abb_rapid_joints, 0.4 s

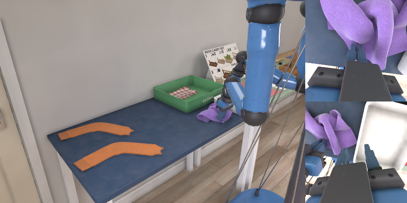R joints -22 -10 127 0 -106 0, 369 -96 934, 16 7 -98, 38 -93 0, 42. L joints -41 -13 111 -8 -89 40, 335 36 838, 21 0 -98, 0 -100 0, 6. Torso joints 746. Base. Camera -346 1041 1477, 72 -56 -41, -63 -78 -4
T_ROB_R: MoveAbsJ [-22.4,-10.2,126.6,0.1,-106.1,0.2], vmax, fine, tool0;
T_ROB_R: g_MoveTo 42.4;
T_ROB_L: MoveAbsJ [-40.6,-12.8,110.9,-7.6,-88.9,40.2], vmax, fine, tool0;
T_ROB_L: g_MoveTo 6.1;
Set_torso [745.7];
Set_base [0.0,0.0,0.0];

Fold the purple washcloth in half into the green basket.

T_ROB_R: MoveAbsJ [-27.5,-11.0,126.0,-1.4,-106.2,7.4], vmax, fine, tool0;
T_ROB_L: MoveAbsJ [-33.0,-16.0,114.3,-3.4,-86.2,35.4], vmax, fine, tool0;
T_ROB_L: g_MoveTo 6.0;
Set_base [0.1,0.1,0.0];
